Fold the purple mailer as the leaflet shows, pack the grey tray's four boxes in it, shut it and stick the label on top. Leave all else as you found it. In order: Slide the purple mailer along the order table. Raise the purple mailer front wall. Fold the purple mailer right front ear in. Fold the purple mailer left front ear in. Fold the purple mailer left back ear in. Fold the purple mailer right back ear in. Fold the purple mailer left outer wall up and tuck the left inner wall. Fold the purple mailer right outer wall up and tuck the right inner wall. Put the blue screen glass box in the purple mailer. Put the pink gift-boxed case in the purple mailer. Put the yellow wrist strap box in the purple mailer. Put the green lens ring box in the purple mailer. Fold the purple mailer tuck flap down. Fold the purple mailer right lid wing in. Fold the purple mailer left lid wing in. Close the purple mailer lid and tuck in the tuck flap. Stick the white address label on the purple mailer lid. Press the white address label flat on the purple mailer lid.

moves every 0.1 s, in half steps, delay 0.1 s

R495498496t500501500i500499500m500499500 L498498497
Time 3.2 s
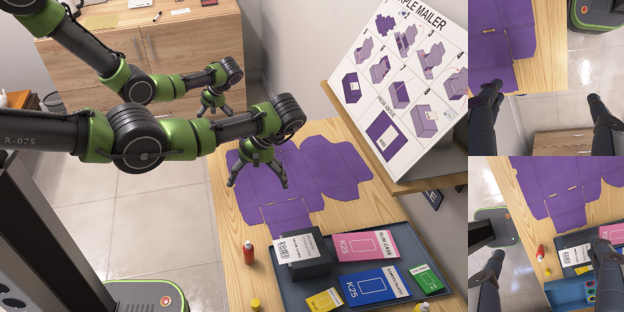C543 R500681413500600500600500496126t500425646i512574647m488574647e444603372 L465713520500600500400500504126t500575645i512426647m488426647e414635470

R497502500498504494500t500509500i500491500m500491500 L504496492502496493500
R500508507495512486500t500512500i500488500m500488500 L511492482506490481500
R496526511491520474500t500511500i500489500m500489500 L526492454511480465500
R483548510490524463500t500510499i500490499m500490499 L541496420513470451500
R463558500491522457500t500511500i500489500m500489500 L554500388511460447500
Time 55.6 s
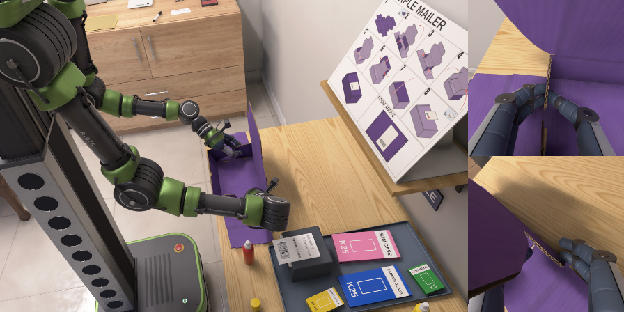C543 R503726429521579558579521443041t500470646i512528646m488529646e424659394 L485728496571570510514500401000t500507644i512493645m488493647e362659503

R445502520493538490500m500499500
R457502526485540493500
R470504530481540494500m500497500
R474506532482538496500
R474506539482538499500m500496500
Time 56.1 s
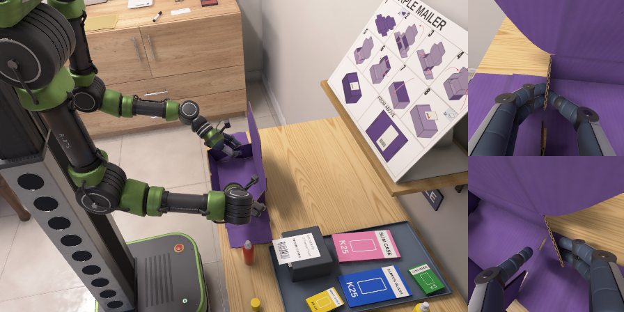C543 R495727434540582541560510421041t500471646i512528646m488530647e400661396 L485728496571570510514500401000t500507644i512493645m488493647e362659503

R474504546482536506500t500501500m500498500
R479500553486530511500i500499501m500497500
R486498552489524516500i500500501m500498500
R498496551493520518500t500504499i500496499m500496499
R505496551495522516500t500501500i500497499m500498499
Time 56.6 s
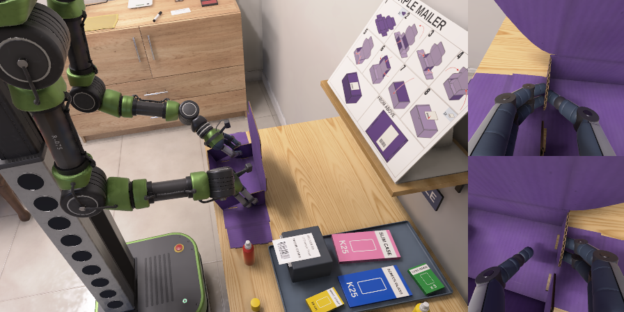C543 R491727443541589522540504409043t500472645i512535647m488530647e394660394 L485728496571570510514500401000t500507644i512493645m488493647e362659503

R513500555494528505500t500505499i500491499m500493499
R516502553492532493500t500508498i500489498m500493498
R520502547498528484500t500511497i500487498m500491498
R522502536504518485500t500497501i500495500m500502501
R517502523506508488500t500493502
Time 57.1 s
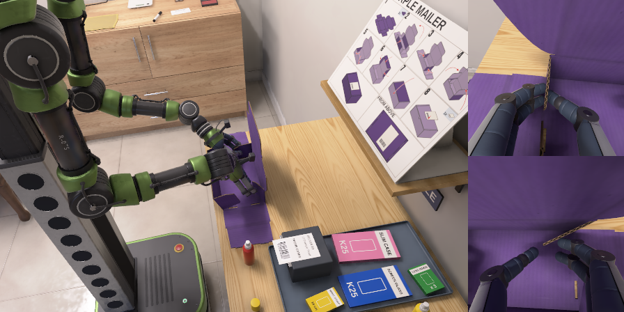C543 R494728454546588511521500402024t500481643i512524646m488520645e397661393 L485728496571570510514500401000t500507644i512493645m488493647e362659504

hold
Rm500503500
R499500498500498500500i500501500
R490498483500494510500
R481496467499488516500t500501500i500499500m500499500
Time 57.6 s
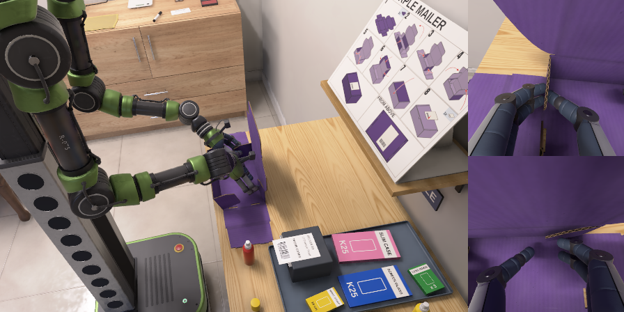C543 R495728454548587512521502402035t500473646i512526647m488526646e397661393 L485728496571570510514500401000t500507644i512493645m488493647e362659504

R479494451500490507500t500504499i500497499m500497499
R483496443503494490500t500509497i500493498m500493498
R491500444505504474500t500517494i500487496m500487496
R502502452506512464500t500523490i500481494m500481494
R508504457504518458500t500521491i500482494m500482494
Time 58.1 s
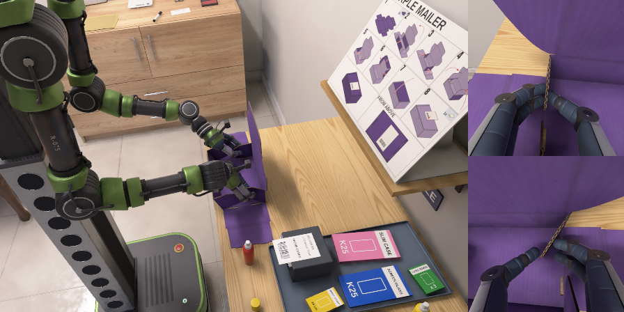C543 R492727443554583515523503403009t500489640i512515644m488514643e387659391 L485728496571570510514500401000t500507644i512493645m488493647e362659504

R510502460502520459500t500513495i500486496m500488497
R507502472501514472500i500485495m500493499
R504500485501508484500i500489496m500492498
Rt500512495i500489496m500489496
Rt500514494
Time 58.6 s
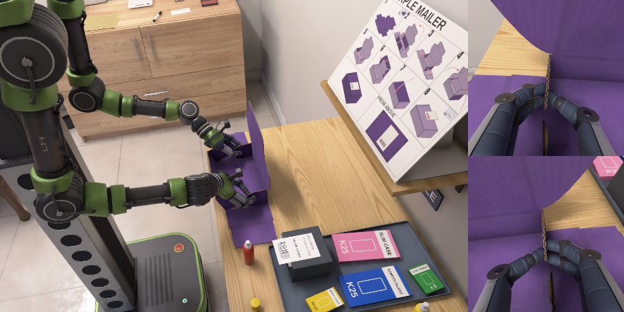C543 R494727438570571510514500401000t500492640i512507643m488507642e381658389 L485728496571570510514500401000t500507644i512493645m488493647e362659504

Rt500515493m500489495
Rt500516493i500490496m500488495
Ri500489496
Rm500487494
Rt500517492i500488495m500486494
hold
Rt500517491 L494516499
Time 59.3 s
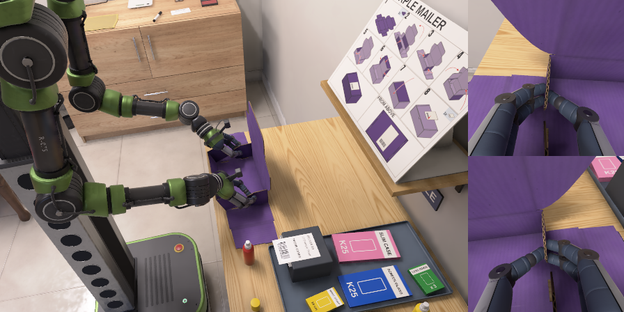C543 R494727438570570510514500401000t500493642i512507644m488507643e381658389 L485728496571570510514500401000t500507644i512493645m488493647e362659504

L494506499
R506502505m500485493 L501502504
R516502515 L512502516
R530502530t500517491i500487494m500484492 L529502529
R545502544 L546502543
R558504555 L558504555
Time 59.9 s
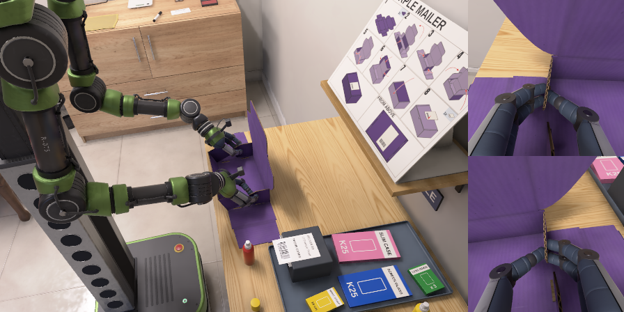C543 R497727440571570510514500401000t500493641i512508645m488507643e385659390 L487728499570571510514500401000t500507644i512494645m488492648e366660503

R562504561 L565504561
R563504563 L565504561
R561502562 L562502561
R554502557 L556502556500500503500
R547502547 L548502549
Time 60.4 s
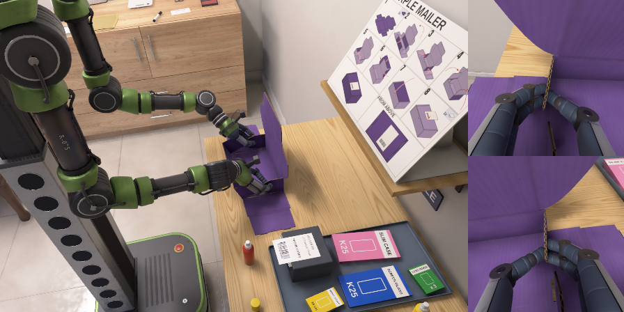C543 R510727453570570510514500401000t500493641i512508645m488507643e401661395 L501728511570571510514500401000t500507644i512494645m488492648e381661505

R533502535 L538502534m500525486
R520502520
Rt500517492i500485493m500484492
L501502502500500500500
R497502500500500500500
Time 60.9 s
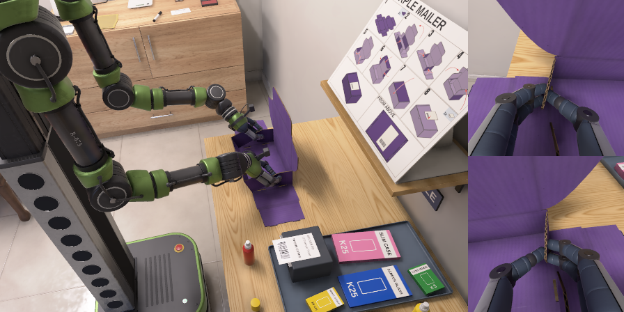C543 R516727459570570510514500401000t500493642i512509645m488507643e406661398 L507728517569571510513500401000t500507644i512494645m488492648e387661506

hold
hold
L500502490t500486493i500510496m500515493
L499498481t500499500i500501500m500502500
R501502492 L490474480t500501500i500499500m500499500
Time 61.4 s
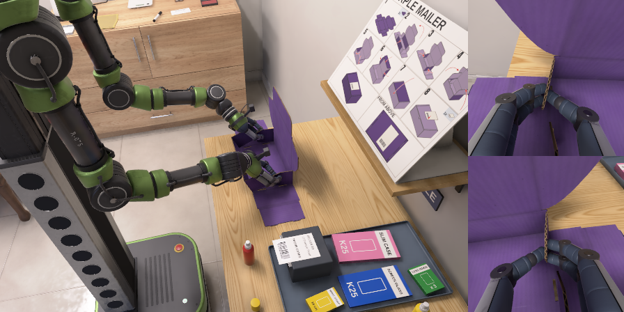C543 R516727459571570510514500401000t500493642i512509645m488507643e406661398 L507728516570571510513500401000t500507645i512493646m488492648e387661506

R504500485 L477444485t500502500i500498500m500497500
R503500483 L461420494t500503499i500498499m500496499
Rt500516491m500483491 L448414504499500498500t500507500i500493500m500491499
L447432532497504482500t500512500i500488500m500489499
L447458564495506466500t500505501i500495501m500496499
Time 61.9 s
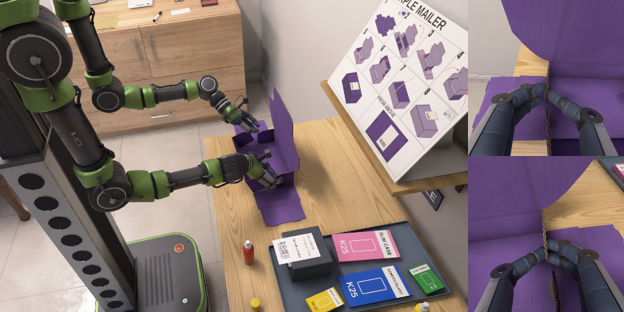C543 R517727457570570510514500401000t500494642i512508645m488508644e406661398 L499713516571570508513499401013t500515645i512486646m488484647e376661503

L442496593496512458500t500506500i500494501m500495499
Rm500481489 L431526603499516458500m500498500
L419554602503518463500t500503500m500498500
R499500498 L413570594506516468500i500498500
L407582583509512468500
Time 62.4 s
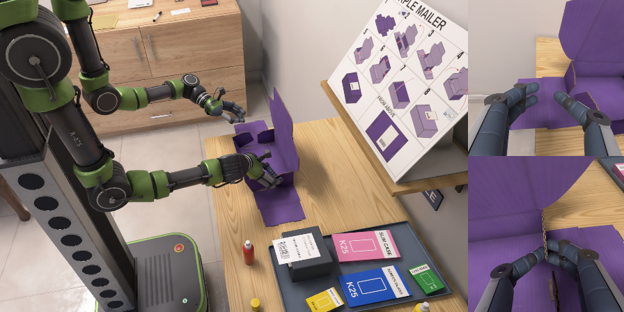C543 R517727457570570510514500401000t500493642i512508645m488507644e406661398 L484719536588547499500497400024t500521645i512481646m488480647e376661500

L410590574512506469500
L423598554513500471500
L440598537513496473500
Ri500487494 L465582516510496480500
L484558505506496488500
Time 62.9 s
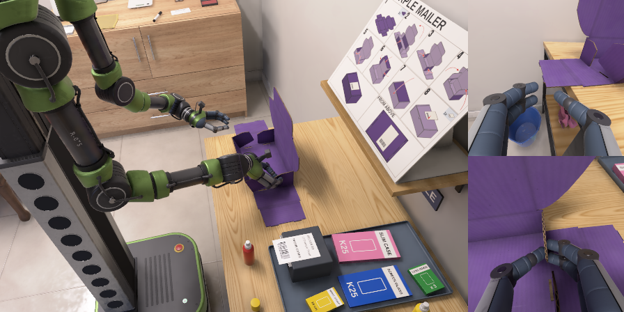C543 R517727457570570510514500401000t500493642i512508645m488507644e406661398 L469738548597526501499505400024t500521645i512480646m488480647e386660513

L496532498504498495500
hold
hold
hold
hold
